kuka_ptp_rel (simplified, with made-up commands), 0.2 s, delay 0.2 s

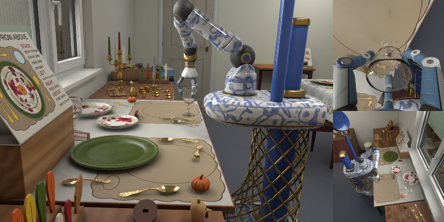R joints -4 52 -71 128 66 54 82, 277 -283 127, 0 0 -100, -98 19 0, 78, tips 0 -44 147, 41 24 147, -43 24 147. Torso joints 557. Base. Camera 406 1384 457, 0 -97 -25, -100 0 2

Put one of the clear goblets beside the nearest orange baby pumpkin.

PTP_REL {A1 -1.78, A2 -1.63, A3 -2.97, A4 -0.39, A5 -3.15, A6 1.65, A7 1.97}
GRIP(58.9)
SET_thumb({thumb_x 0.0, thumb_y 2.4, thumb_z -0.7})
SET_index({index_x -2.8, index_y -1.6, index_z -1.0})
SET_middle({middle_x 2.7, middle_y -1.5, middle_z -0.5})
